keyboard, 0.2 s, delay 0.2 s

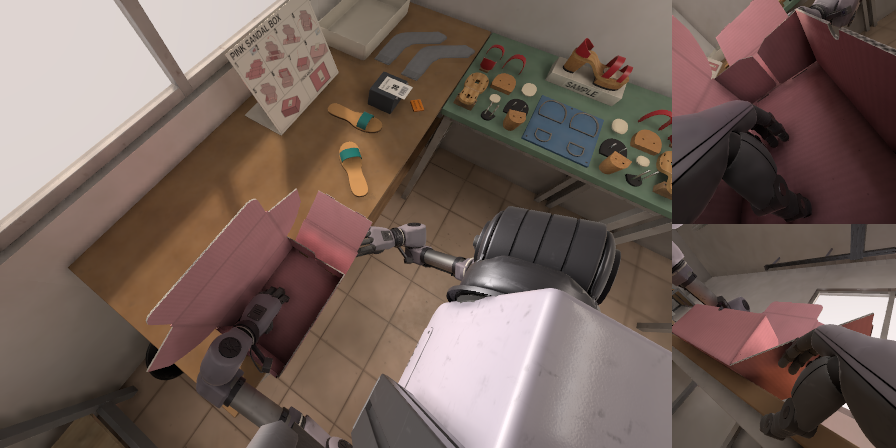R 54 760 195, -88 42 -22, -40 -91 -11, 62, tips 15 8 125, 24 85 126, 5 85 126, -14 88 122, -36 87 110. L -173 754 16, 0 100 0, -40 0 -92, 74, tips 16 -1 125, 24 -89 125, 5 -91 124, -15 -92 122, -37 -88 109. Base. Camera 1591, 0 93 36, 100 0 0

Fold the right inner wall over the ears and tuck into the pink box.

R> a12 r37 w3 i2 q9 l3 z5 index 1 2 -1 middle 0 1 -1 L> x15 index 0 -1 -1
